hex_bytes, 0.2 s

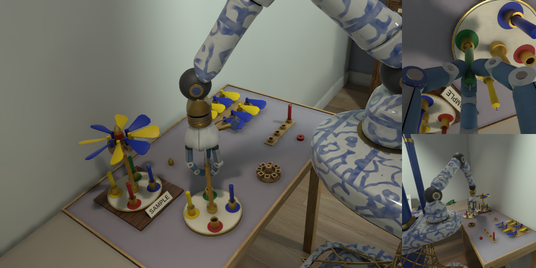R -52 656 736, 1 100 -5, -16 -5 -99, 6, tips 0 -11 145, 10 6 145, -10 6 146. Base. Camera 761, -6 59 81, 99 10 0

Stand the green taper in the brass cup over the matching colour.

7EA7F8872800800800FFF800800800800800800800800800800800800
